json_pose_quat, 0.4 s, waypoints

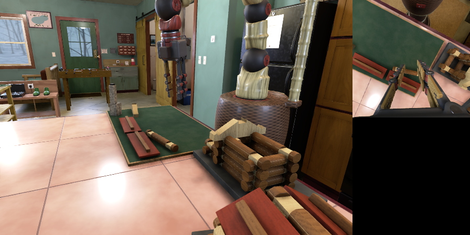R 562 -23 192, -15 -2 -99, -16 99 1, 38. Camera 1075 524 331, -66 -69 -30, -73 68 1
{"arm": {"position": [0.562, -0.023, 0.192], "rotation": [0.075, 0.080, -0.994, 0.002], "gripper": 0.038}}

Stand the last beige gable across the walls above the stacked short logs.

{"arm": {"position": [0.535, -0.174, 0.172], "rotation": [0.046, 0.247, -0.968, 0.013]}}
